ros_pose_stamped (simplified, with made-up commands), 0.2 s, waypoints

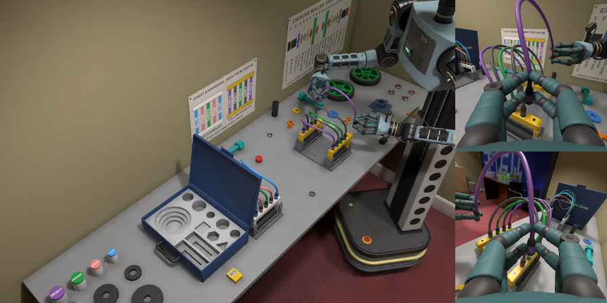R 412 -169 238, 31 94 -16, 94 -27 20, 1, tips 18 -6 132, 19 11 132, -19 12 130, -19 -12 130. L 288 -4 209, 88 -47 1, -47 -88 6, 0, tips 19 5 131, 19 -11 132, -19 -15 131, -19 9 131. Base. Camera 1061 1412 1447, -11 -72 -68, -99 15 0
right_pose: {position: {x: 0.4120, y: -0.1688, z: 0.2384}, orientation: {x: -0.569, y: -0.508, z: -0.560, w: 0.323}}
right_gripper: {position: 0.0014}
right_thumb: {thumb_x: 0.0183, thumb_y: -0.0064, thumb_z: 0.1319}
right_index: {index_x: 0.0186, index_y: 0.0112, index_z: 0.1315}
right_middle: {middle_x: -0.0186, middle_y: 0.0119, middle_z: 0.1305}
right_ring: {ring_x: -0.0186, ring_y: -0.0120, ring_z: 0.1303}
left_pose: {position: {x: 0.2875, y: -0.0040, z: 0.2085}, orientation: {x: 0.688, y: -0.150, z: 0.683, w: 0.195}}
left_gripper: {position: 0.0000}
left_thumb: {thumb_x: 0.0189, thumb_y: 0.0050, thumb_z: 0.1312}
left_index: {index_x: 0.0186, index_y: -0.0106, index_z: 0.1319}
left_middle: {middle_x: -0.0186, middle_y: -0.0149, middle_z: 0.1312}
left_ring: {ring_x: -0.0186, ring_y: 0.0088, ring_z: 0.1309}
base: {forward: 0.0000, left: 0.0000, turn_left: 0.000}

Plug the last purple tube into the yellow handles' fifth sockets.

right_pose: {position: {x: 0.3996, y: -0.1634, z: 0.1962}, orientation: {x: -0.576, y: -0.440, z: -0.588, w: 0.360}}
right_gripper: {position: 0.0000}
right_thumb: {thumb_x: 0.0181, thumb_y: 0.0221, thumb_z: 0.1132}
right_index: {index_x: 0.0186, index_y: -0.0285, index_z: 0.1031}
right_middle: {middle_x: -0.0186, middle_y: -0.0251, middle_z: 0.1049}
right_ring: {ring_x: -0.0186, ring_y: 0.0239, ring_z: 0.1056}
left_pose: {position: {x: 0.2917, y: -0.0219, z: 0.1883}, orientation: {x: 0.699, y: -0.108, z: 0.695, w: 0.128}}
left_thumb: {thumb_x: 0.0187, thumb_y: -0.0228, thumb_z: 0.1127}
left_index: {index_x: 0.0186, index_y: 0.0301, index_z: 0.1023}
left_middle: {middle_x: -0.0186, middle_y: 0.0250, middle_z: 0.1044}
left_ring: {ring_x: -0.0186, ring_y: -0.0287, ring_z: 0.1032}
